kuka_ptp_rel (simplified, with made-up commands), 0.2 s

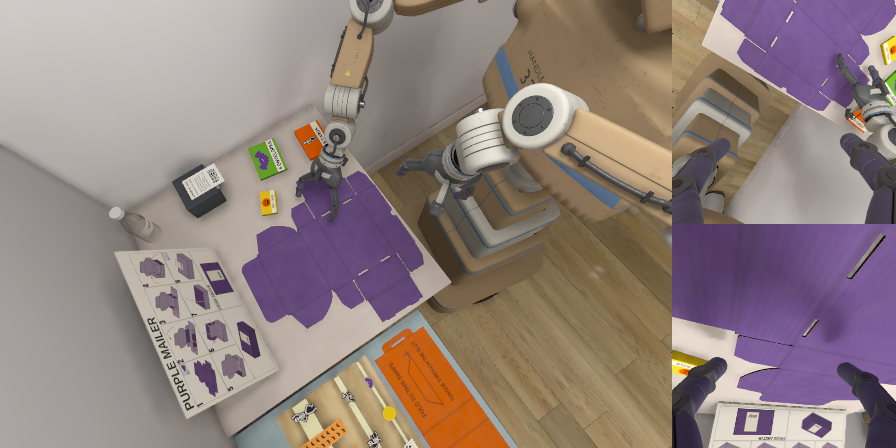R joints 83 23 -116 74 -26 -14 23, 569 -153 46, 51 28 -81, -44 90 4, 101, tips 0 -61 147, 0 57 147. L joints 134 8 -110 100 -51 37 -32, 359 24 330, 2 -26 -97, 70 -68 19, 102, tips 0 60 147, 0 -58 148. Torso joints 505. Base. Camera 603 254 971, -7 -34 -94, -92 39 -7

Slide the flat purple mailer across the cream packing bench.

R: GRIP(97.0)
R: SET_thumb({thumb_x 0.0, thumb_y -2.5, thumb_z -1.1})
R: SET_index({index_x 0.0, index_y 4.8, index_z -1.0})
L: PTP_REL {A1 -4.20, A2 3.27, A3 -0.41, A4 2.03, A5 0.94, A6 -5.92, A7 5.69}
L: GRIP(97.7)
L: SET_thumb({thumb_x 0.0, thumb_y -2.4, thumb_z 0.4})
L: SET_index({index_x 0.0, index_y 1.5, index_z 0.2})
